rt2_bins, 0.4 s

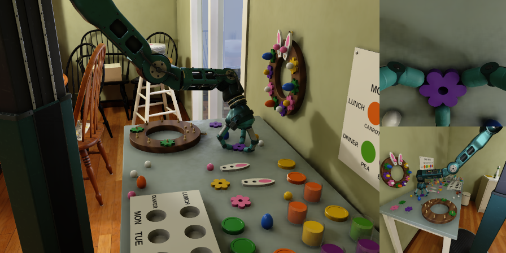R 463 301 -1, 0 0 -100, -87 50 0, 48, tips 0 -32 137, 28 16 137, -28 16 137. Base. Camera 710 -783 521, -34 86 -37, 93 36 -2

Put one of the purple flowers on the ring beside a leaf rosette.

0 128 128 128 128 128 128 194 128 132 127 124 126 127 132 126 127 128 128 128
